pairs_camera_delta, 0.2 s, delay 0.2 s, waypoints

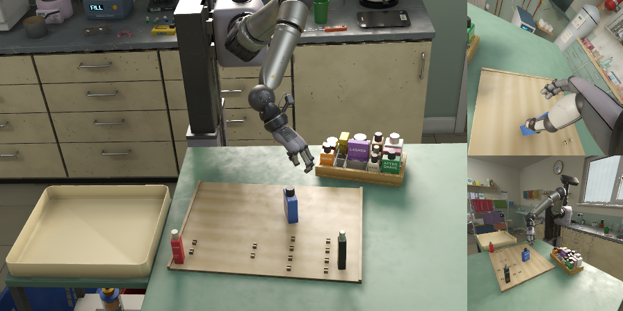R 175 19 1616, 21 74 64, 59 42 -69, 52, tips 13 7 105, 20 71 105, 5 71 105, -8 34 55. Base. Camera 1102, -8 -82 -57

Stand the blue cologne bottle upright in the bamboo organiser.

position x=-32 y=+36 z=-28 rotation rx=+4.0 ry=+25.2 rz=+11.4 grip=+1 thumb thumb_x=+0 thumb_y=-1 thumb_z=+0 index index_x=+0 index_y=+0 index_z=+0 middle middle_x=+0 middle_y=+0 middle_z=+0 ring ring_x=+0 ring_y=+0 ring_z=-1 | base forward=+0 left=+0 turn_left=+0.0
